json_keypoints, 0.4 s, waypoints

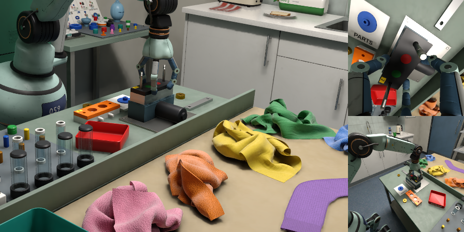R 534 -165 101, 0 0 -100, 98 -19 0, 72, tips 0 -47 147, 37 22 147, -37 22 147. Base. Camera 1171 -1480 570, -37 86 -36, 91 42 6
{"arm": {"points": [533.7, -164.1, 220.5, 488.6, -156.2, 100.4, 579.1, -173.3, 100.6], "thumb": [0.0, -46.8, 147.2], "index": [36.7, 22.0, 146.6], "middle": [-36.7, 21.7, 146.7]}, "base": [0.0, 0.0, 0.000]}

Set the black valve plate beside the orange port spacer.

{"arm": {"points": [534.0, -164.5, 220.6, 499.6, -158.5, 100.5, 569.1, -171.6, 100.7], "thumb": [0.0, -30.9, 143.8], "index": [24.0, 12.3, 143.1], "middle": [-23.3, 11.9, 143.2]}}
